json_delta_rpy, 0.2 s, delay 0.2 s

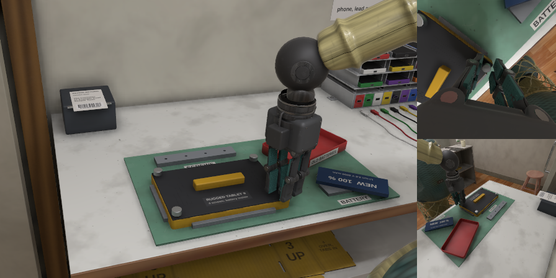R 571 -97 51, -1 0 -100, -93 -37 0, 24. Camera -31 285 513, 82 -31 -47, -33 -94 5

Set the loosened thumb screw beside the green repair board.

{"arm": {"position": {"x": 0.3, "y": 0.2, "z": 0.1}, "rotation": {"roll": 0.0, "pitch": 0.1, "yaw": 1.7}, "grip": 0.07}}
